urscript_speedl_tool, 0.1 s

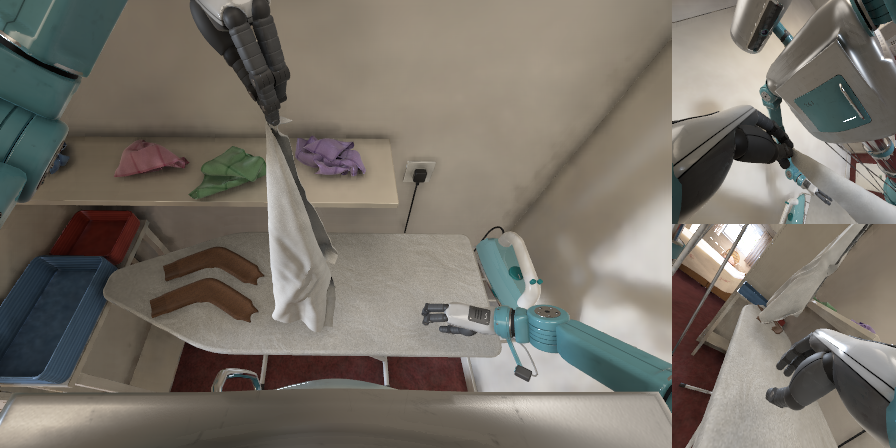R 236 714 219, -36 92 14, -86 -39 34, 31, tips 15 24 125, 21 70 126, 4 70 125. L -70 177 274, 24 94 -22, -63 33 70, 0, tips 15 -52 123, 21 -63 126, 5 -39 121. Base. Head 0 54. Camera 1697, 0 81 58, 100 0 0

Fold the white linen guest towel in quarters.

speedl(in_tool([0.000, 0.000, 0.000, 0.00, 0.00, 0.00]), a=5) # right
rq_move(173) # right
set_thumb([0.000, 0.000, 0.000]) # right
set_index([0.000, 0.000, 0.000]) # right
set_middle([0.000, 0.000, 0.000]) # right
speedl(in_tool([0.009, -0.008, -0.007, -0.05, 0.21, 0.55]), a=5) # left
rq_move(255) # left
set_thumb([0.000, 0.000, 0.000]) # left
set_index([0.000, 0.000, 0.000]) # left
set_middle([0.000, 0.000, 0.000]) # left
set_base([0.000, 0.000, 0.00])
set_head([0.00, 0.00])
